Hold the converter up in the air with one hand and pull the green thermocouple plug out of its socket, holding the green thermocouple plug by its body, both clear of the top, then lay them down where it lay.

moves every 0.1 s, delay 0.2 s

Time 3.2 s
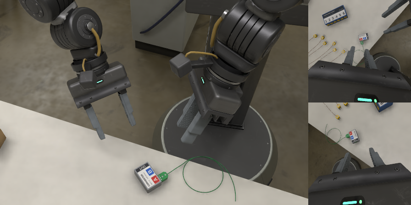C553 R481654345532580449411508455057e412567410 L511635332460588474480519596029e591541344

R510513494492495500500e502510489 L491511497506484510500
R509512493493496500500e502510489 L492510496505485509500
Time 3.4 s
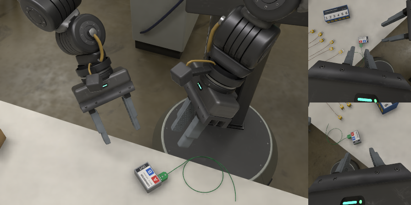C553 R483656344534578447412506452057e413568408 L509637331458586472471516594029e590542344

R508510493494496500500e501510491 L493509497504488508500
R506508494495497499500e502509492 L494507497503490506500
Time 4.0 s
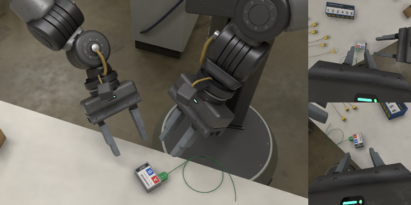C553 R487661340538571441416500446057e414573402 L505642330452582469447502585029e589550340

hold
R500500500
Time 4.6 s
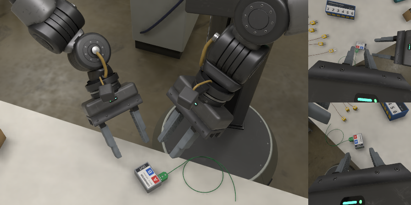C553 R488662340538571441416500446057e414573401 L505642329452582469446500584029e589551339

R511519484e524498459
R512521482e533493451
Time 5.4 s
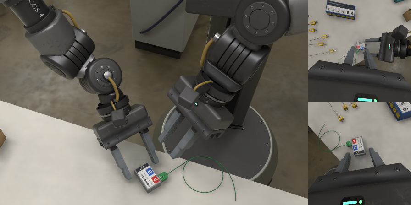C553 R493671332538571440416500446057e430568378 L505642329452582469446500584029e589551339

hold
R501500500500499500464
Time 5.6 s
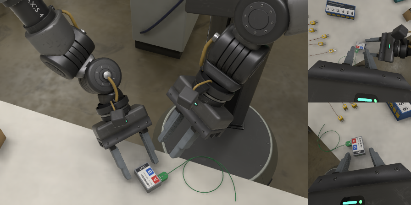C553 R492671332539570440416500446057e431568378 L505642329452582469446500584029e589551339

hold
R500500500500500500500
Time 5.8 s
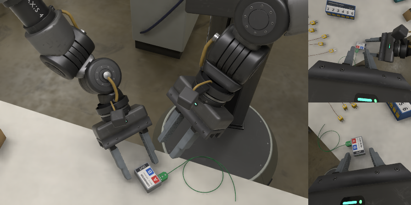C553 R493671332539570440416500446057e430568378 L505642329452582469446500584029e589551339

hold
hold
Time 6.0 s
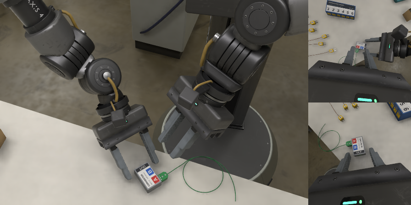C553 R493671332539570441416500445043e430568378 L505642329452582469446500584029e589551339

hold
R501497500
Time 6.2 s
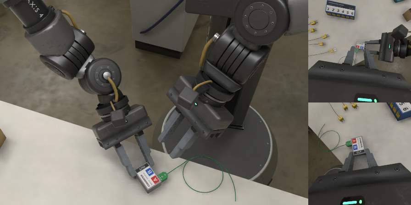C553 R493671332539570440416500445035e430568378 L505642329452582469446500584029e589551339

R500492500e497495506
R499483500e492489514
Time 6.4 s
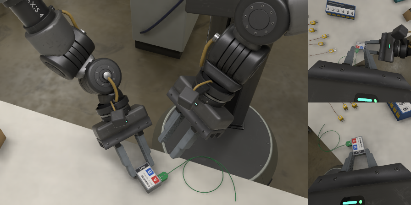C553 R493671332539570441416500445034e430568378 L505642329452582469446500584029e589551339

R498472500e487483523
R497464498e489475526
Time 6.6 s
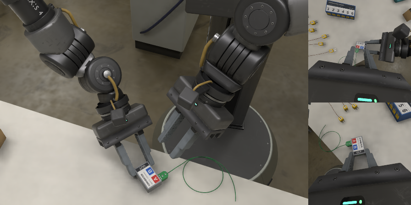C553 R492668332539570441416500445034e429566380 L505642329452582469446500584029e589551339

R495461496
R494467496
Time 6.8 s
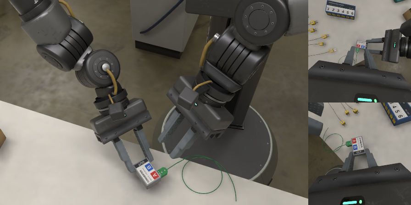C553 R492663332539570440416500445034e428565382 L505642329452582469446500584029e589551339

R494476496e498480516
R496486497e497491511
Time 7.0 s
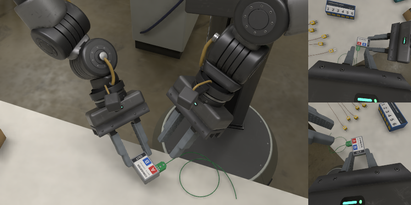C553 R491656331539570440416500445034e427559387 L505642329452582469446500584029e589551339

R498494498e498497505
Re499499501
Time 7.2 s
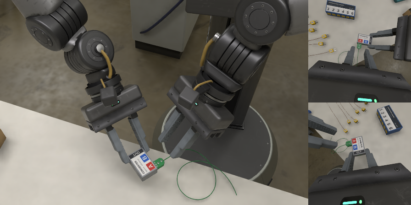C553 R490652330539570441416500445034e426555391 L505642329452582469446500584029e589551339

hold
hold
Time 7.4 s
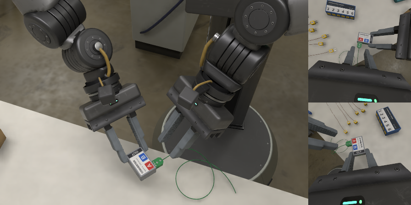C553 R490651330539570441416500445034e426554392 L505642329452582469446500584029e589551339

L498506498
L494512496500499500500
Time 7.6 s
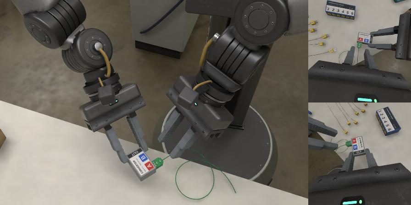C553 R490651330539570441416500445034e426554392 L505642329452582469446500584029e589551339

L491518494
L490519493500499501500
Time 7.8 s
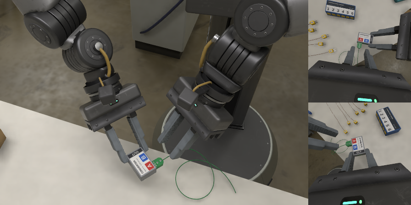C553 R490651330539570440416500445034e426554392 L505643329452582469446500584029e589551339

L492515494500499501500
L495510496
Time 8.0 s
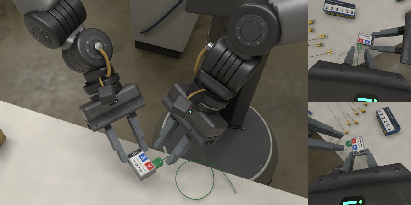C553 R490651330539570441416500445034e426554392 L503647328452582468445500583029e587554338

L498504498
hold
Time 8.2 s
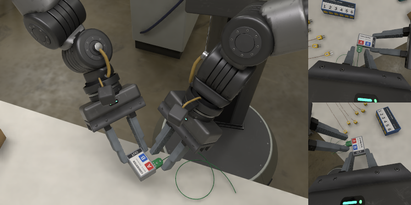C553 R490651330539570441416500445034e426554392 L501650327452582468444500583029e585558338

L500500500
hold
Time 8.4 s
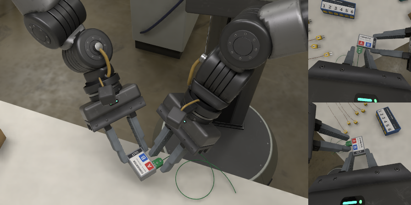C553 R490651330539570441416500445034e426554392 L501651326452582468444500583029e585559338

hold
L500500500500500500471
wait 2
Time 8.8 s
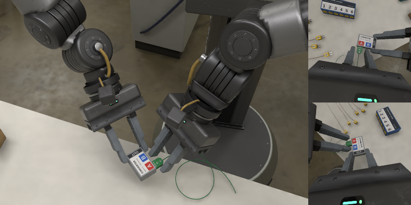C553 R490651330539570441416500445034e426554392 L501651326452582468444500583029e584559338

hold
hold
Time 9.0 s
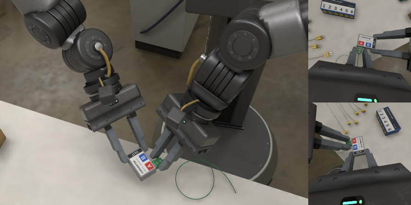C553 R490651330539570441416500445034e426554392 L501651326452582468444500583016e584559338

hold
R500499500
R499499499 L502499501
R498499498 L504500502
R496500497500500500500 L506500504
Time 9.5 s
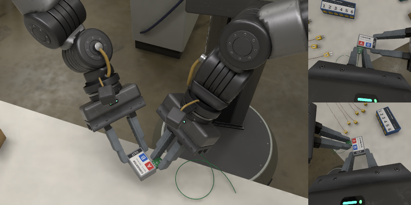C553 R490651330539570441416500445034e426554392 L501651326452582468444500583015e584559338

R493500496 L509500506
R491500494 L512500509
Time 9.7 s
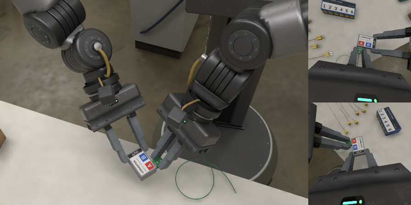C553 R490651330540570441417500444034e426554392 L501651326451581468444500583015e585559337

R492500495 L512500508
R494500496 L510500507e503494501
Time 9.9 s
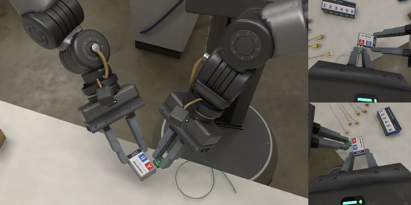C553 R489651329540570441417500444034e425554392 L502651327452581468444500583015e585559337

R495499497 L507500505
hold
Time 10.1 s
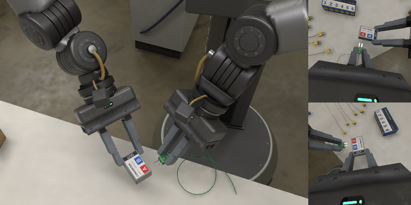C553 R487651328539571441416500445034e425554393 L505651329452582468444500583015e587557337

hold
R501500500
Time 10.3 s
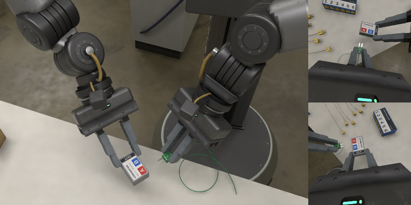C553 R486651328539571441417500445034e425554393 L506651330452582468444500583015e587556337

hold
R501501500 L501501500
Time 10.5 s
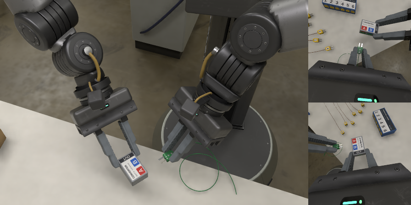C553 R486651328539571441416500445034e425554393 L506651330452582468444500583015e587556337

R500505500 L500506500
R500512500 L500513500
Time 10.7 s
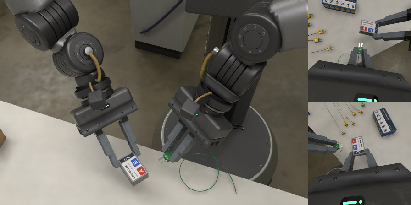C553 R486651327539571441416500445034e425554393 L506651330452582468444500583015e587556337

R500523500 L500524500
R500531500500501500500 L500532500e500534488
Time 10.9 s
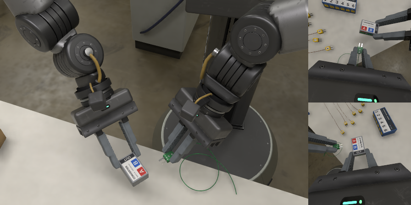C553 R486652328539571441416500445034e425555393 L506652330452582468444500583015e587557337

R500533500 L500534500500501500500e500538488
R500530500 L500531499e499533491
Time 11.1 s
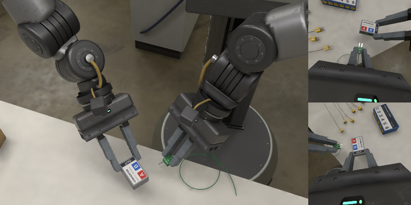C553 R486657328539571441416500445034e424558391 L506657330452582468444500583015e586560336

R500525501 L501526500e500528493
R500519501 L501520501e504528492
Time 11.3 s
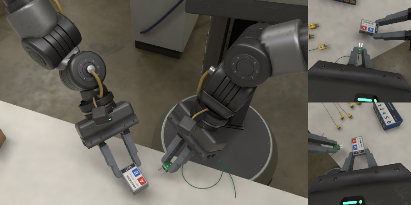C553 R486664327538571441416500446034e424563388 L506664330452582468445500583015e586568334

R500513501e502510493 L501514500e504522494
R500508500e504503493 L501509499
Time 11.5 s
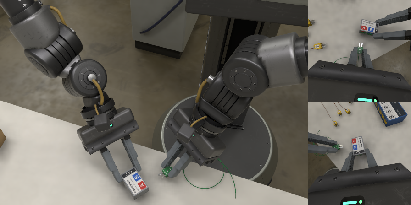C553 R486668327538571441416500446034e424568386 L506668330452582469445500584015e586573332

R500503500500501500500e504500495 L500504500
Re502500498 L500501501
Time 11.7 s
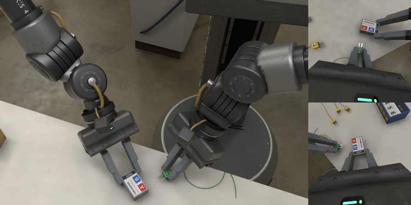C553 R486671327538571440416500446034e424570385 L506671330452582468445500583015e587578331

hold
hold
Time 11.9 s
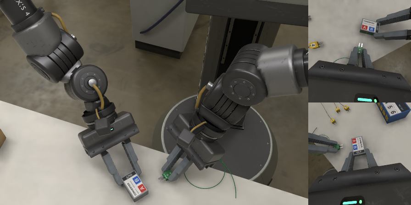C553 R486671327538570440415500447034e425570384 L506672330452582468445500583015e587579331

hold
R500501500500500500523 L500500500500501500514
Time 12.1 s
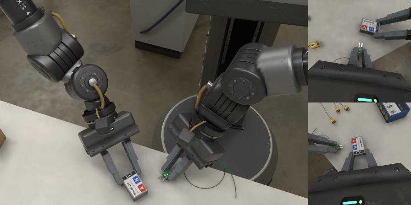C553 R486671328538570440415500447034e425570384 L506672330452582468445500583015e587579331

hold
L500500500500500500500
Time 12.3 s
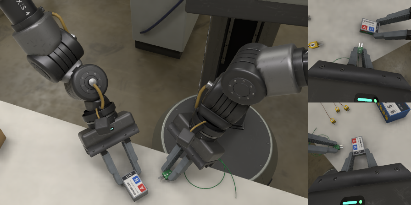C553 R486671328538570440415500447034e425570384 L506672330452582468445500584015e587579331

hold
hold
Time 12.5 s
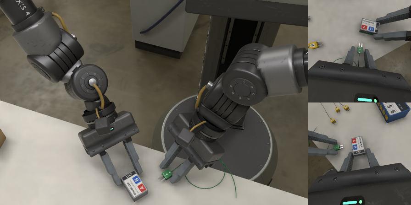C553 R486671328538570440415500447047e425571384 L506672330452582469446500584029e587579331

hold
R501499500 L500499500
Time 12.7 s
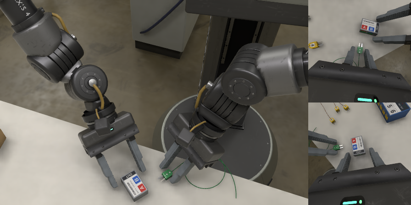C553 R486671328538570440415500447057e425571384 L506672330452582469445500584029e587579331

R501496500 L501496500
R500492501 L501492500
R498484504 L502484501
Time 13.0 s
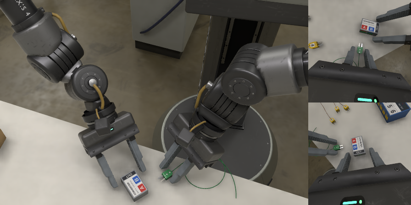C553 R486671327538570440415500447057e425571384 L506672330452582469445500584029e587579331

R496477507500500500540 L504477503500500500540
R492470513500500500540 L508469506500500500540
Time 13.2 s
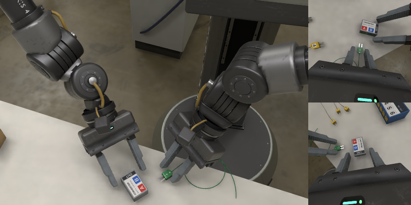C553 R486669328538570440415500447057e425569385 L506670330452582469445500584029e587578331

R488467519500500500540 L512463508500500500540
R485468525500500500540 L515461510500500500540
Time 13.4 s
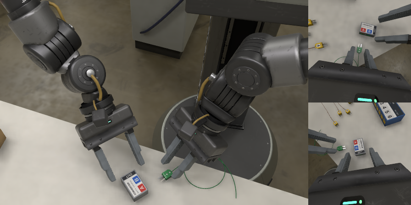C553 R485665329538570440416500447057e424566387 L507665330452582469445500584034e588575331

R484471526500500500536e487478544 L516463511500500499540
R487479521 L514472509500500499540
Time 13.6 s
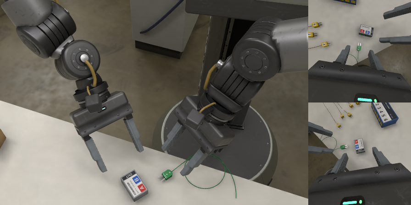C553 R482658333538570440415500447081e421561394 L510658332451582469445500584063e590569331

R491486515 L510482506
L505492503
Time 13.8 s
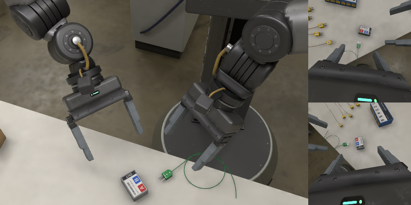C553 R479653338538570440415500447109e419557403 L513651334452582468445500584092e593563332

hold
hold
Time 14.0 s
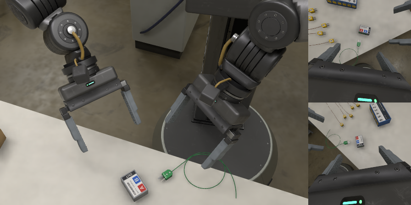C553 R478650341538570440415500447110e417555408 L515648335452582468445500584110e595559333

R500500500
hold
